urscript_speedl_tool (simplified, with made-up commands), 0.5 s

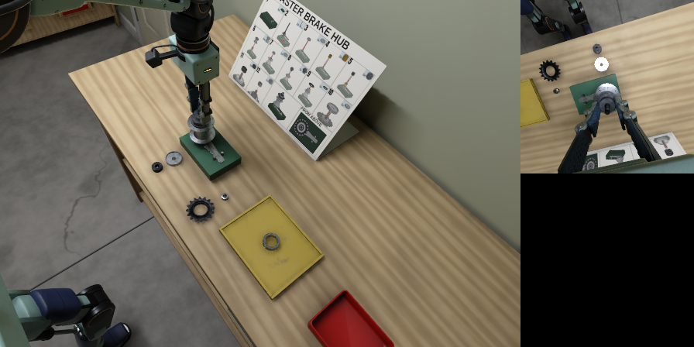R -99 577 549, -1 100 0, -62 0 79, 32. Base. Camera 1573, 7 84 54, 100 -8 0

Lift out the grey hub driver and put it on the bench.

speedl(in_tool([0.004, 0.003, -0.136, 0.00, 0.00, 0.00]), a=5)
rq_move(255)
set_base([0.000, 0.000, 0.000])
